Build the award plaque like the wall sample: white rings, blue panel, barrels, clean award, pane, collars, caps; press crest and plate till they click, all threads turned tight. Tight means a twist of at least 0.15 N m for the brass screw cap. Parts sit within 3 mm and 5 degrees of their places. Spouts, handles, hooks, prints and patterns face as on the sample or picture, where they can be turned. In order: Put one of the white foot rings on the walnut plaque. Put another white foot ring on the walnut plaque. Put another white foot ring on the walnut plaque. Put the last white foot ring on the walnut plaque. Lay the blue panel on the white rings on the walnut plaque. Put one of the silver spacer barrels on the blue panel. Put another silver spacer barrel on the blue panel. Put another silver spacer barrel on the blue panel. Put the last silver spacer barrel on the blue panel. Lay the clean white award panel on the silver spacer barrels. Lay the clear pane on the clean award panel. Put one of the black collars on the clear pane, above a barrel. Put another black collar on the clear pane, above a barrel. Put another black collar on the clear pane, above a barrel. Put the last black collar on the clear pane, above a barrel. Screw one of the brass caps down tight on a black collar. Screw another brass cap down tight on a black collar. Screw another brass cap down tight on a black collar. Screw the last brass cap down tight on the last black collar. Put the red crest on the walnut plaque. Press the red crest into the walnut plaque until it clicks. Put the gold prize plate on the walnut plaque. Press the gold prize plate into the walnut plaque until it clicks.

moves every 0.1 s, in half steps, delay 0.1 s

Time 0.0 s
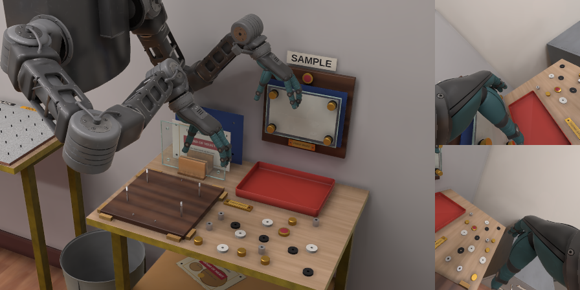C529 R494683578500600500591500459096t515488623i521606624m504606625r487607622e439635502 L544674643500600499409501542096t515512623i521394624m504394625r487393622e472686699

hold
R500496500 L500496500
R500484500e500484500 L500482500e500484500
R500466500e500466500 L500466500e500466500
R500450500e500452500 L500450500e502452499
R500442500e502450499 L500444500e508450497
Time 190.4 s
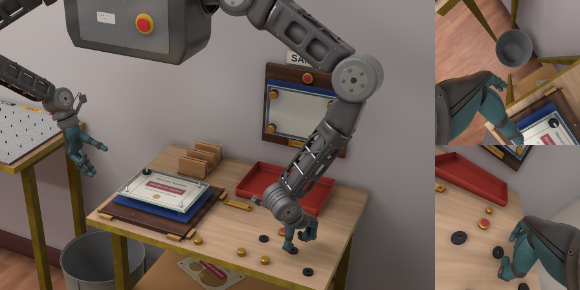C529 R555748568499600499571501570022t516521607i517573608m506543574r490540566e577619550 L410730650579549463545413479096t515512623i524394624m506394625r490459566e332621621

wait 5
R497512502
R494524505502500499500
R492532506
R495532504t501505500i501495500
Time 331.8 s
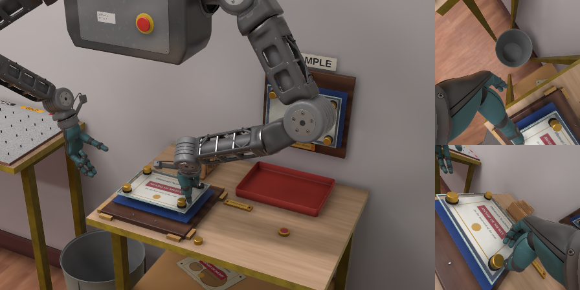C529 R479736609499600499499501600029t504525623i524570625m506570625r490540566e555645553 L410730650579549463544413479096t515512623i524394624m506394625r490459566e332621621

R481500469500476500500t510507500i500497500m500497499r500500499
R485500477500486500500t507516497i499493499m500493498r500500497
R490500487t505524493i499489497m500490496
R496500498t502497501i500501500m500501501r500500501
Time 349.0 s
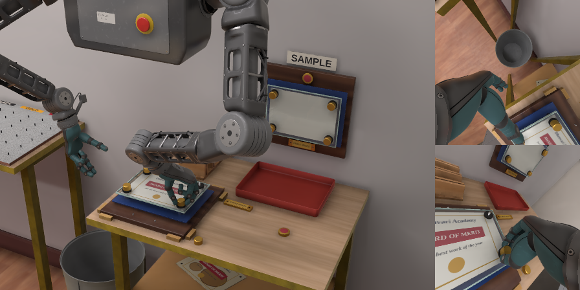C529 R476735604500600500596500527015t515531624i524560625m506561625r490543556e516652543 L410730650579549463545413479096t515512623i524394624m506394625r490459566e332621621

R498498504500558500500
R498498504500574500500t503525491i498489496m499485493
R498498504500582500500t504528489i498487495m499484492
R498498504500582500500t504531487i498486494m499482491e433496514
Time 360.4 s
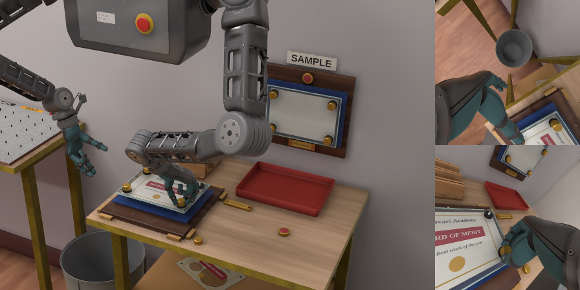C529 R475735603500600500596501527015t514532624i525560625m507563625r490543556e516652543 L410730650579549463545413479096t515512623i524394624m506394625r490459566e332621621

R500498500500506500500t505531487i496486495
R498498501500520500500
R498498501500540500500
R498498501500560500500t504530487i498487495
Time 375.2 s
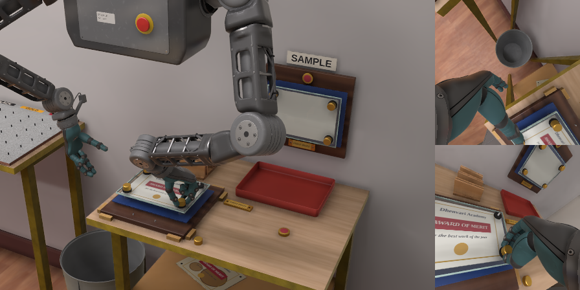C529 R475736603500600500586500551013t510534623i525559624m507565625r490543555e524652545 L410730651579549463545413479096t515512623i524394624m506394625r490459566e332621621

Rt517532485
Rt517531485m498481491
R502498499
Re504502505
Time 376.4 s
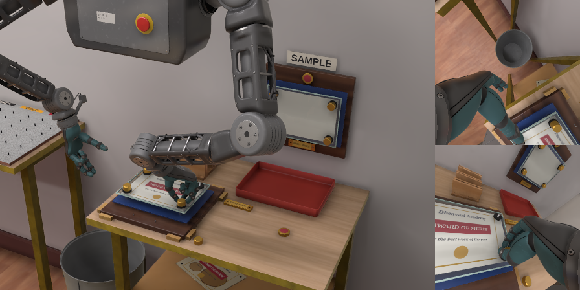C529 R475735604500600500587500550011t525537622i524560624m505566625r490543555e524652545 L410730651579549463545413479096t515512623i524394624m506394625r490459566e332621621

Rt491488501m501501500r500497507
Rt496496501i500503501r500499506
R498500501t499501500r500500504
Rt500503500i500501500m500499500r500500503
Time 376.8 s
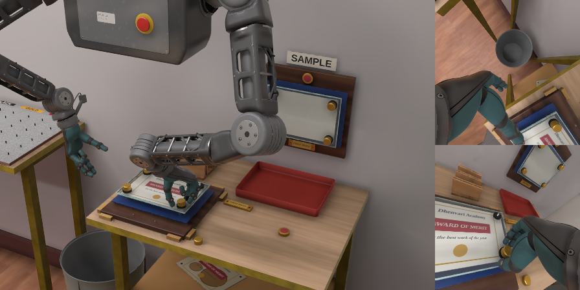C529 R475735603500600500587500550034t515521624i524569625m506571625r490540563e524652545 L410730650579549463545413479096t515512623i524394624m506394625r490459566e332621621

Rt500502500
R498500501
R498494501
R498484501
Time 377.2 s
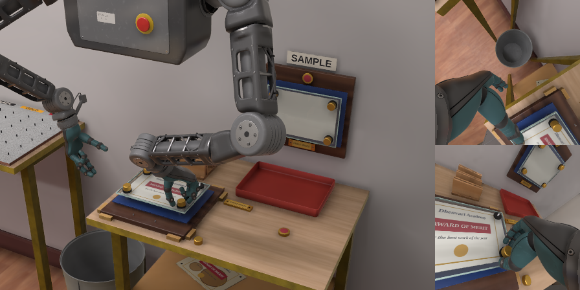C529 R475735603500600500586500550031t515524624i524570625m506570625r490540566e524652545 L410730650579549463545413479096t515512623i524394624m506394625r490459566e332621621

R502476496500498500500t500499500
R504472492500496500500
R515474476500488500500
R526478455500476500500
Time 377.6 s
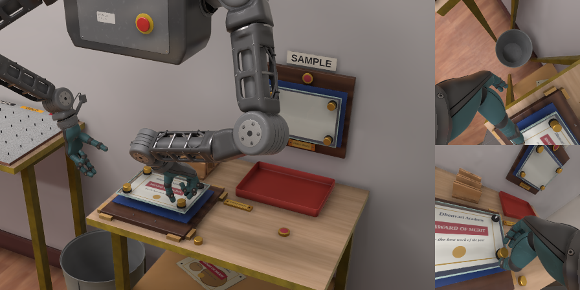C529 R475731603500600500586501552032t515523624i524570625m506570625r490540566e526651544 L410730650579549463545413479096t515512623i524394624m506394625r490459566e332621621

R537486434500466500500
R543494427500462500500
R538508431500462500500e577462492
R532526440500464500500
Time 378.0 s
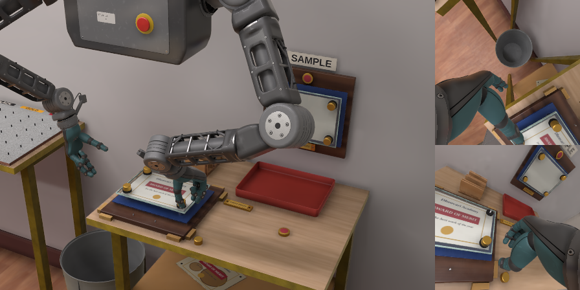C529 R483728590500600499571501570032t515523624i524570625m506570625r490540566e539644539 L410730650579549463544413479096t515512623i524394624m506394625r490459566e332621621

R530546450500464500500
R524560456500462500500
R520560464500466500500
R513548475498476501500
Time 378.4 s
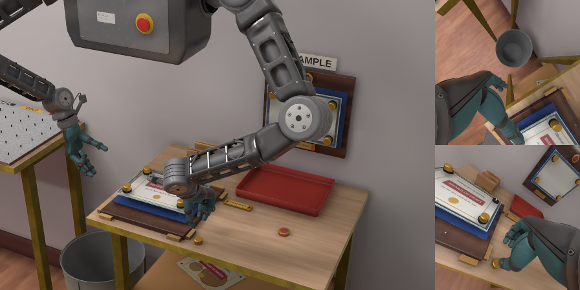C529 R488738580500600500551500586032t515523624i524570625m506570625r490540566e549640540 L410730650579549463545413479096t515512623i524394624m506394625r490459566e332621621

R509530486500486503500
hold
R500504497500498500500
R498500501
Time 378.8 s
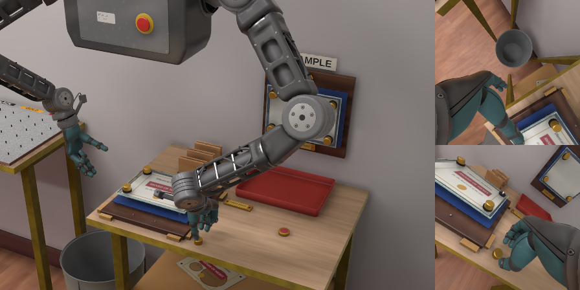C529 R490743577499600500543501590032t515523624i524570625m506570625r490540566e551639541 L410730650579549463545413479096t515512623i524394624m506394625r490459566e332621621

hold
hold
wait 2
R497510502
R494522505
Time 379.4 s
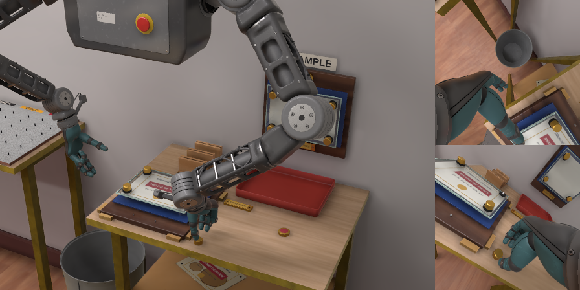C529 R490743577499600499543501590032t515523624i524570625m506570625r490540566e551640541 L410730650579549463545413479096t515512623i524394624m506394625r490459566e332621621

R494532505
R495530504t500505500i500496500m500495500
R498524501
R500518500i500496500m500495500
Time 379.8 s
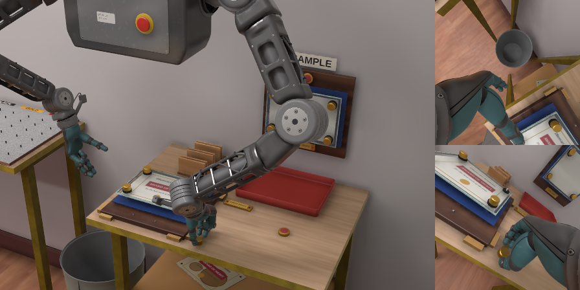C529 R489749578499600500543501590027t515525624i524568625m506567625r490540566e548642542 L410730650579549463545413479096t515512623i524394624m506394625r490459566e332621621

Rt500504500i500495500m500495500
R500504500t500504500m500495500
Rt500504500i500495500m500495500
Rt500500499i500495500m501500500
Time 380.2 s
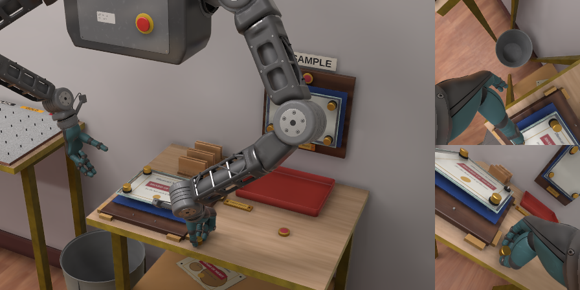C529 R489750578499600499543501590019t515528625i524563625m506562626r490540566e547643543 L410730650579549463545413479096t515512623i524394624m506394625r490459566e332621621

Rt500503499i500499499m500499499
Rt501508498i499498499m500497499r500500499
Rt501513497i499497499m499495498r500500497
Rt502513497i499495499
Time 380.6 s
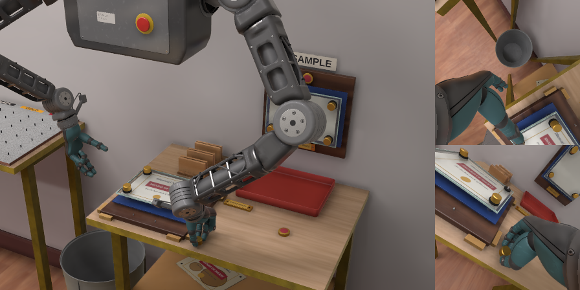C529 R489750578499600500543501590018t515528624i524562625m506561625r490540565e547643543 L410730650579549463545413479096t515512623i524394624m506394625r490459566e332621621

Rm500495498r500500497
R502500499m500495498r500500497
R500494500500498500500t501511497
R501482504500494500500r500500497
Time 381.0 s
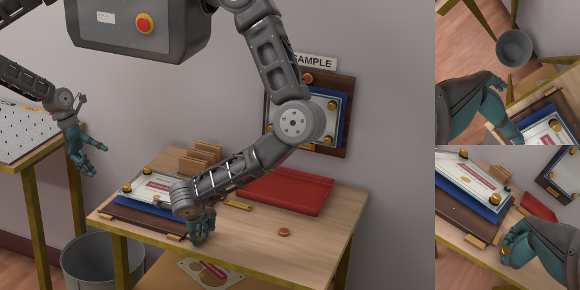C529 R489750578499600500543501590016t515530624i524562625m506561625r490540561e547643543 L410730650579549463545413479096t515512623i524394624m506394625r490459566e332621621

R500462520500484500500
R503446533500474500500i499494498r500501497
R502436546500464500500e558474516
R500434550500460500500
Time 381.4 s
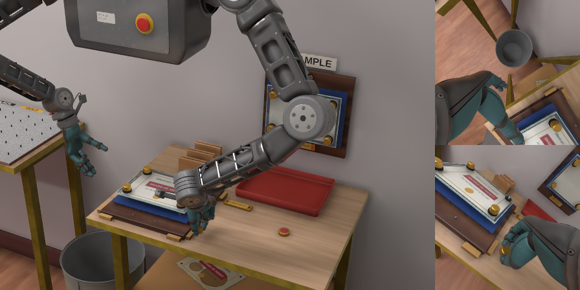C529 R489742583499600500531501595016t515530624i524562625m506561625r490541558e552640543 L410730650579549463545413479096t515512623i524394624m506394625r490459566e332621621

R501438554500460500500r500501499
R501446557500460500500
R501458564501458502500
R502470572501458502500r499501499
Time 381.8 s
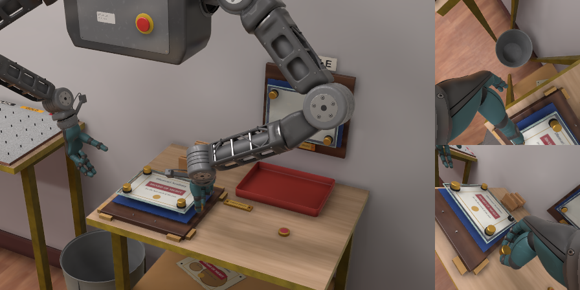C529 R489730593500600499503501600016t515530624i524562625m506561625r490542556e563635547 L410730650579549463544413479096t515512623i524394624m506394625r490459566e332621621

R502482579500460500500
R503492583500460500500
R503498586500460500500e525508556
R503500586500458500500e527510565
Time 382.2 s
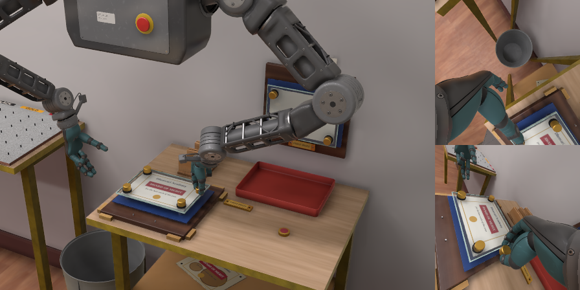C529 R489727609500600499475501597016t515530624i524562625m506561625r489543556e569634554 L410730650579549463545413479096t515512623i524394624m506394625r490459566e332621621

R501500587501458502500e525510569
R501500580501462502500e523506570
R503498566500468500500t500510498e519504564
R501498547500478500500e513502550
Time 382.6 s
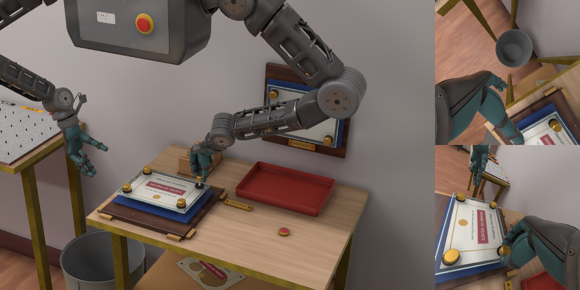C529 R489727626500600500450500586016t515530624i524562625m506561625r489543556e574636567 L410730650579549463545413479096t515512623i524394624m506394625r490459566e332621621

R500500523500488500500e507500525
hold
hold
hold
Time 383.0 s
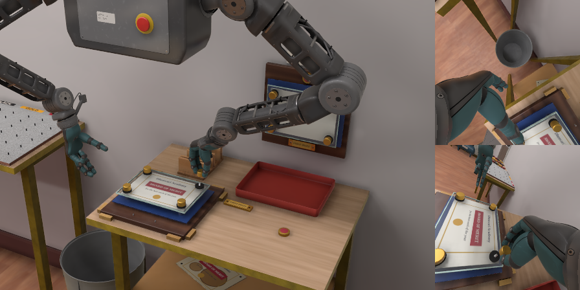C529 R489727630500600500443500582016t515530624i524562625m506561625r489543556e575636574 L410730650579549463545413479096t515512623i524394624m506394625r490459566e332621621

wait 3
R499512496501500502500t501512497i499494498m500494498
R497522492t501513496
R496526491502500503500
R496518495m500494497
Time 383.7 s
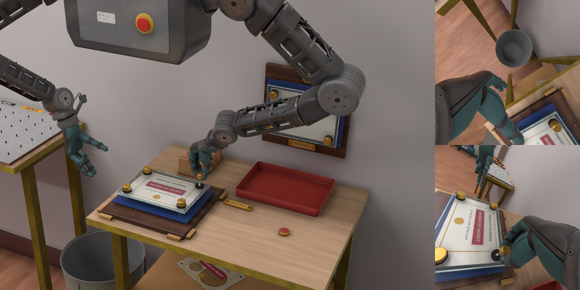C529 R489729629499600500443499582016t515530624i524562625m506561625r489543556e575637573 L410730650579549463545413479096t515512623i524394624m506394625r490459566e332621621

R499514498i499493498
R500512500
R498512501
R500510500497500500500
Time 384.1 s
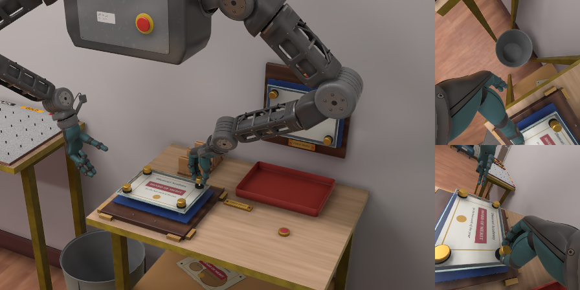C529 R489733629498600501443498582016t515530624i524562625m506561625r489543556e573638572 L410730650579549463545413479096t515512623i524394624m506394625r490459566e332621621

R500510500496500498500
R501510502498504497500
R500506500499522498500
R499502498499544498500
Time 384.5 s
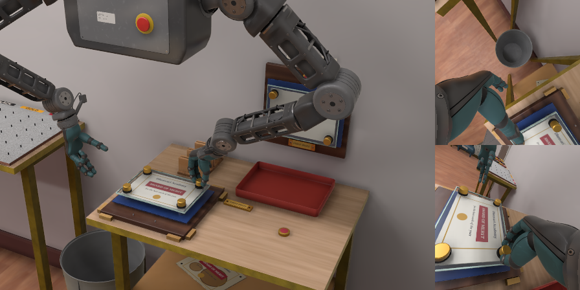C529 R489735629499600500444500583016t515530624i524562625m506561625r489543556e572639573 L410730651579549463545413479096t515512623i524394624m506394625r490459566e332621621

R499502498499572498500e447530444
R499502498499594498500
R499502498502606499500
R499502498502610499500e399546454
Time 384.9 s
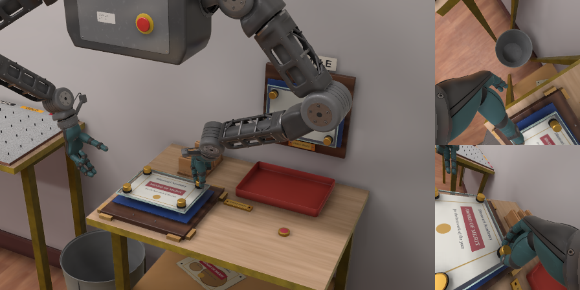C529 R488735629499600499484501599016t514530624i524561625m506561625r489543556e563644563 L410730650579549463545413479096t515512623i524394624m506394625r490459566e332621621

R498502501500610497500t503513496i498494498
R498502501499610498500
R498502501499610498500e379538487
R498500501499610498500
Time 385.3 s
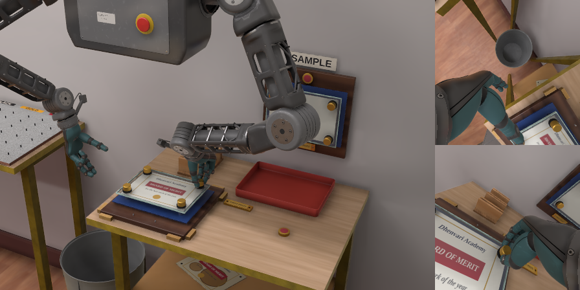C529 R488735629499600499556501583016t514530624i524561625m506560624r489543556e542653555 L410730650579549463545413479096t515512623i524394624m506394625r490459566e332621621

R498500501499608498500
R498502501499608498500
R498502501499610498500e384512526
R498500501499606498500
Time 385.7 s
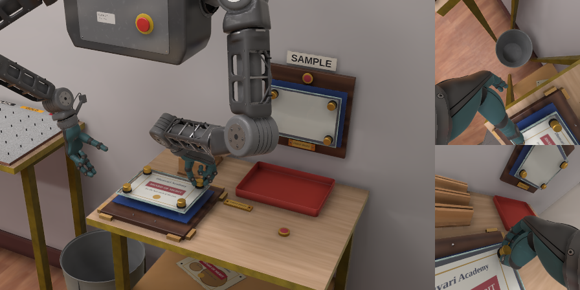C529 R488735629499600499597501523016t515530624i524561625m506560624r489543556e518658555 L410730650579549463545413479096t515512623i524394624m506394625r490459566e332621621

R498500501499588498500
R498500501500566500500
R498500501500536500500
R500500500500514500500
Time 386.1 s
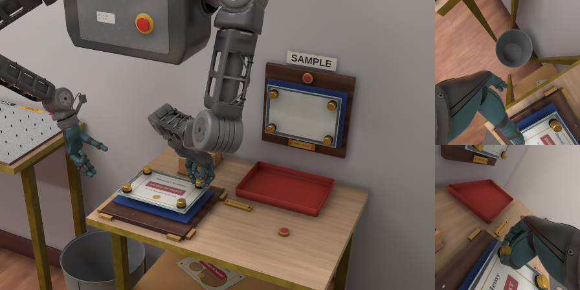C529 R488735629499600499593500462016t515530624i524562625m506560624r489543556e500659560 L410730650579549463545413479096t515512623i524394624m506394625r490459566e332621621

hold
hold
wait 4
R506502498t501508498i499496499m500497499
R513504497502498499500t500501500i500499500m500499500
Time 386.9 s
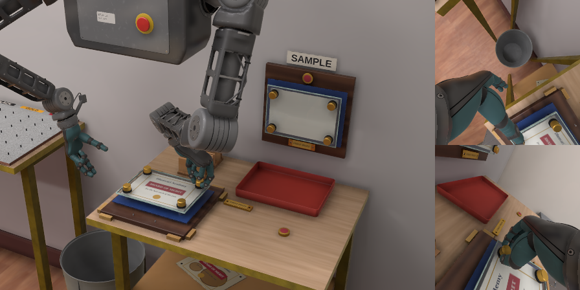C529 R488735629499600499590500457016t515530624i524562625m506560624r489543556e498658561 L410730650579549463545413479096t515512623i524394624m506394625r490459566e332621621

R529504511502484499500t500498500i500502500m500502500
R545504526500470500500t500498499i500505500m500505500
R559502518500460500500t501498499i500508500m500508500r500499502e568506491
R555500493500458500500m500507500r500499505e577498472
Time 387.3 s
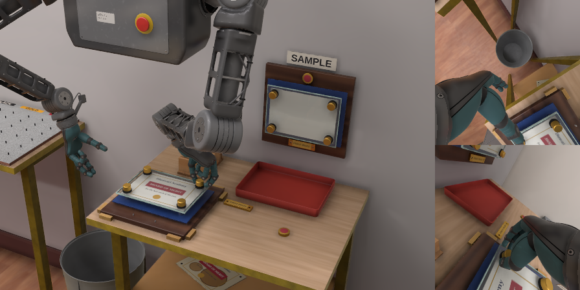C529 R492736631499600500594501466025t514523625i524563625m506562624r489543556e503659561 L410730650579549463545413479096t515512623i524394624m506394625r490459566e332621621

R525500471500458500500m500505501r501497506e565488460
R494500466500460500500t499500501r501498506e546486465
R471500475500460500500t499499501r500499505
R462502486500458500500t497495501
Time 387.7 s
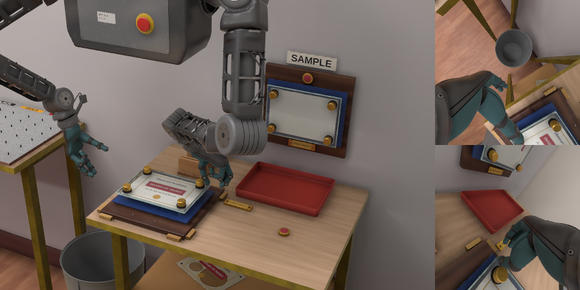C529 R499735628500600500600500493027t517528623i524569625m506569625r490540562e516658555 L410730651579549463544413479096t515512623i524394624m506394625r490459566e332621621

R459502506500458500500t497491502r500500502
R463502528501458502500t500489502i500501500
R483500543501458502500t503492501
R500500546500458500500
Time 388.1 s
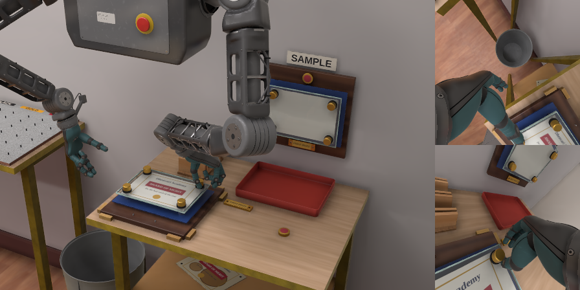C529 R492736628500600500598500522031t510523624i524569625m506570625r490540565e520657554 L410730650579549463545413479096t515512623i524394624m506394625r490459566e332621621

R518498539500460500500t507500500
R528498527500460500500t507506500e562494508
R533498507502460499500t505512500e572486498
R530500490502460499500t500516499
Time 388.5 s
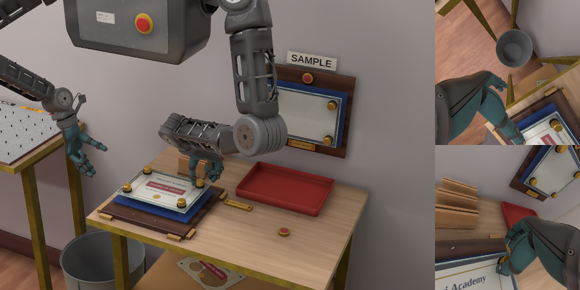C529 R493736634499600499587501549045t518510625i524570625m506570625r490540566e528657557 L410730650579549463545413479096t515512623i524394624m506394625r490459566e332621621

R516500478502458499500t495520499
R505500476499458498500t492521498
R492500486500458497500t488522498
R481500505502458499500t489522497
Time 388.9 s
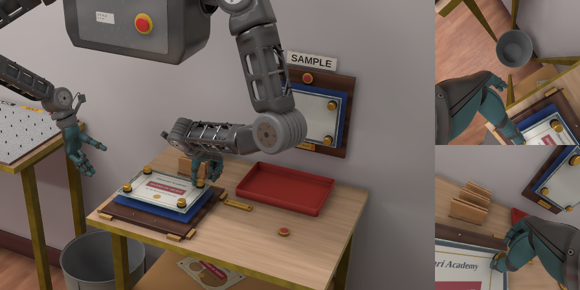C529 R493736631499600499570501571042t527513625i524570625m506570625r490540566e539654555 L409730650579549463545413479096t515512623i524394624m506394625r490459566e332621621

R472500526502458499500t490520496
R476498538500458500500t494516496
R495498546501460502500
R512496549503460500500t505515497e548492534
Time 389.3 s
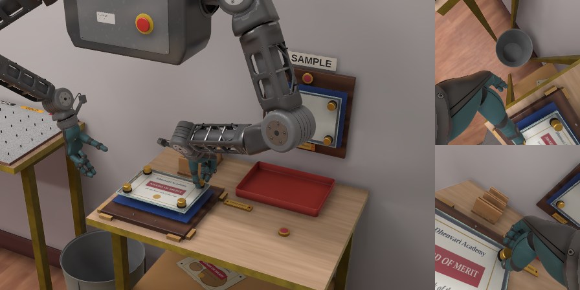C529 R488736632500600498547502588032t507523624i524570625m506570625r490540566e543653557 L410730650579549463545413479096t515512623i524394624m506394625r490459566e332621621

R525496539504460499500t508520496
R531496527504458499500t508525496
R527496512504458499500t507531495
R514496499504460502500t507532494
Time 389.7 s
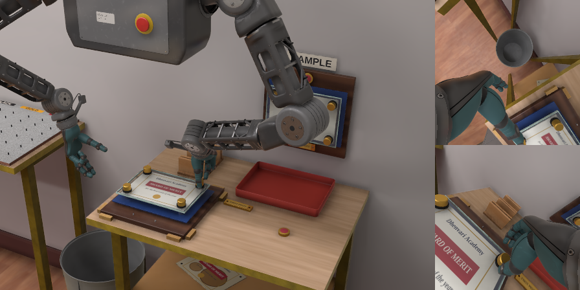C529 R490736634500600498520502598042t510512625i524570625m506570625r490540566e553650561 L410730650579549463545413479096t515512623i524394624m506394625r490459566e332621621

R486500475501462502500t507517495
R481502462500466500500t501494502
R479500469498476501500t500483506i500498500m500498500
R478502471500486503500t502476508
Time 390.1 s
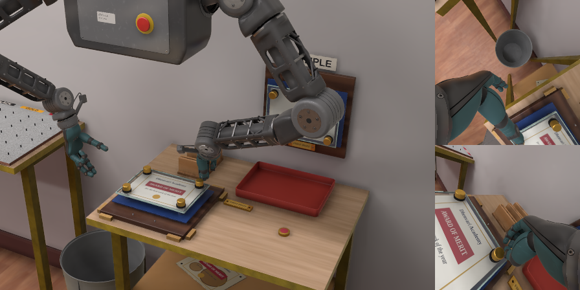C529 R491736633501600500494500600007t515548617i524570625m506570625r490540566e560646562 L410730651579549463544413479096t515512623i524394624m506394625r490459566e332621621

R479502476t505477506
Rt506486502
R501500504t500498500
Rt499504499
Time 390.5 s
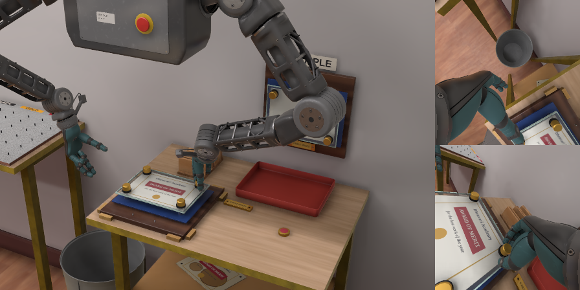C529 R488736628499600500488500599032t517521625i524568625m506568625r490540566e561645561 L410730650579549463545413479096t515512623i524394624m506394625r490459566e332621621

hold
hold
Rt499502500
hold
hold
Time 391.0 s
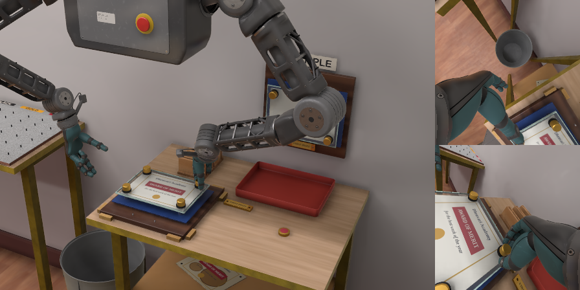C529 R489736629499600500488500599028t515525624i524568625m506568625r490540566e560645561 L410730650579549463545413479096t515512623i524394624m506394625r490459566e332621621

R498500507t500498500i500502500m500502500
R494500515
R475500519500496500500e491516522
R459500522500490500500
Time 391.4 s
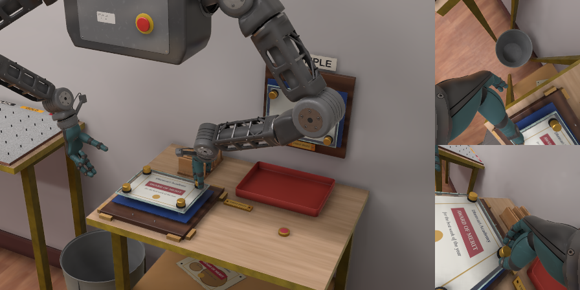C529 R488736630500600500488500599031t515523625i524570625m506569625r490540566e560646561 L410730650579549463545413479096t515512623i524394624m506394625r490459566e332621621

R462498536500488500500
R486498551500488500500t500503499
R521500547500488500500t500502500
R543500530500488500500
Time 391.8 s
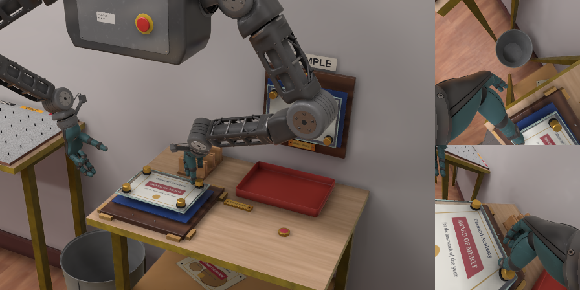C529 R482736638500600500480500598031t516524624i524570625m506570625r490540566e558649568 L410730651579549463545413479096t515512623i524394624m506394625r490459566e332621621

R549500498498488501500
R538500471498488501500
R510500457500488500500t500499500
R486500458500488500500t500499500
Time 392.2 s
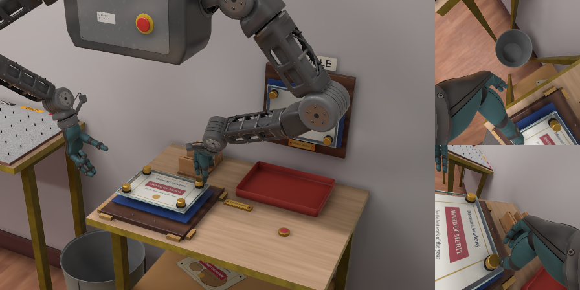C529 R491736637499600499472501596030t515525625i524570625m506570625r490540566e564645569 L410730650579549463544413479096t515512623i524394624m506394625r490459566e332621621

R467500473500488500500
R461500485500488500500
R459500506501488502500t505501500
R465498524501488502500t507505500e496514534
